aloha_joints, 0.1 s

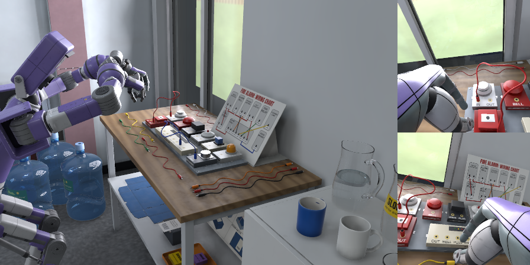R joints 142 15 -81 90 64 -92 99, 607 45 1023, 16 26 -95, 93 -37 5, 6, tips 15 31 125, 15 62 125, 6 43 74, -10 40 66. L joints 131 44 -69 75 66 -75 59, 710 245 1013, 18 -32 -93, -92 -39 -5, 7, tips 15 -31 124, 15 -62 125, 6 -43 74, -10 -40 66. Torso joints 266. Base. Camera 56 -1699 1552, 42 83 -36, 89 -45 1
[2.285, 0.772, -1.197, 1.316, 1.156, -1.316, 1.024, 0.07, 0.015, -0.031, 0.124, 0.015, -0.062, 0.125, 0.006, -0.043, 0.074, -0.010, -0.040, 0.066, 2.485, 0.266, -1.405, 1.569, 1.113, -1.613, 1.729, 0.07, 0.015, 0.031, 0.125, 0.015, 0.062, 0.125, 0.006, 0.043, 0.074, -0.010, 0.040, 0.066, 0.266, 0.000, 0.000, 0.000]

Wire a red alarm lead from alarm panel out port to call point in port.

[2.294, 0.746, -1.230, 1.368, 1.104, -1.363, 1.045, 0.07, 0.015, -0.032, 0.125, 0.015, -0.063, 0.125, 0.006, -0.044, 0.075, -0.010, -0.040, 0.065, 2.491, 0.370, -1.420, 1.618, 1.126, -1.655, 1.581, 0.07, 0.015, 0.031, 0.125, 0.016, 0.063, 0.125, 0.006, 0.043, 0.074, -0.010, 0.040, 0.066, 0.266, 0.000, 0.000, 0.000]
